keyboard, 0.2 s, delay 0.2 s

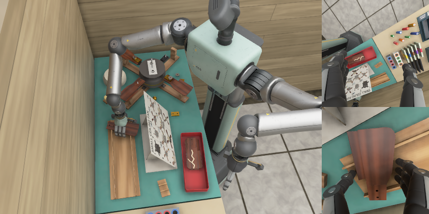R -237 1536 880, 0 100 3, -20 3 -98, 95, tips 0 -57 145, 23 55 147, 0 55 147, -23 55 147. L 285 1123 437, 0 100 0, -44 0 -90, 126, tips 0 76 145, 23 -74 147, 0 -74 147, -23 -74 147. Base. Camera 1565, 0 83 56, 100 0 0

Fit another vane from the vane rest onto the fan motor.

R> x15 thumb 0 8 0 index 0 -7 0 middle 0 -6 0 ring 0 -7 0
